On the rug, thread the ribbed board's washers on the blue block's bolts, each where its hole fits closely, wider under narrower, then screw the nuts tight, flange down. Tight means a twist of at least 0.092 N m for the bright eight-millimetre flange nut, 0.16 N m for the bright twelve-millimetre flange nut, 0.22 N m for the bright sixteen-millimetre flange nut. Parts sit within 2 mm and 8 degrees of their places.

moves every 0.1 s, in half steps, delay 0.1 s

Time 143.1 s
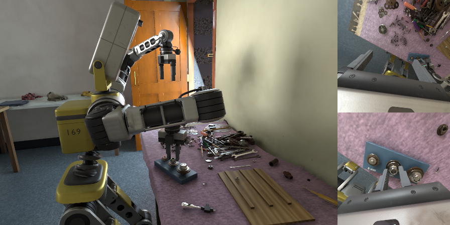C514 R501606452500600500593500464028e525532387 L497528527500600500550500413110e439501559

hold
R500500500500500500500
hold
R500500500500524500500
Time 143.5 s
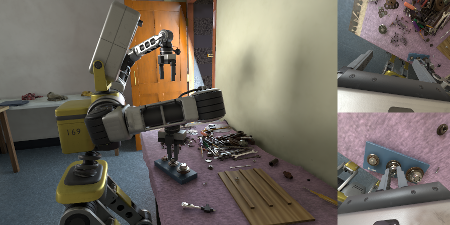C514 R501606452500600500593500464018e525532387 L497528527500600500550500413110e439501559

R500500500500568500500e498488501
R500500500500596500500
R500500500500604500500
R502500499500606500500
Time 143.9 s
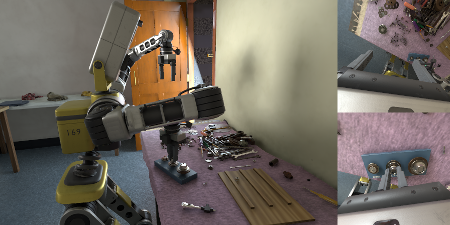C514 R501606452500600500562500421018e525531387 L497528527500600500550500413110e439501559

R502500499500606500500
R502500499500606500500e498490501
R502500499500604500500
R502500499500604500500
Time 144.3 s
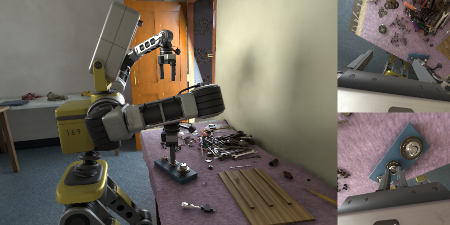C514 R501606452500600500486500401018e525530388 L497528527500600500550500413110e439501559

R502500499500606500500
R502500499500606500500e497488503
R502500499500606500500
R502500499500606500500
